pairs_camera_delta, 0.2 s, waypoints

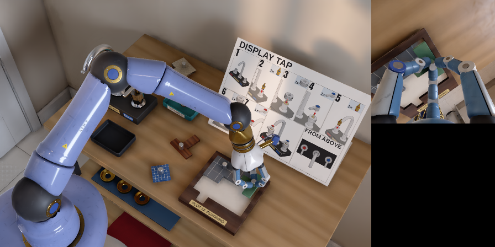R 193 165 1317, 27 72 64, -12 68 -72, 9, tips 0 -13 144, 10 6 143, -11 6 144. Base. Camera 1212, 0 -61 -79

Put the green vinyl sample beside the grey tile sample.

position x=+1 y=+7 z=+8 rotation rx=+0.1 ry=+0.7 rz=+0.8 grip=-9 thumb thumb_x=+0 thumb_y=+17 thumb_z=-10 index index_x=-22 index_y=-11 index_z=-16 middle middle_x=+21 middle_y=-14 middle_z=-16 | base forward=+0 left=+0 turn_left=+0.0
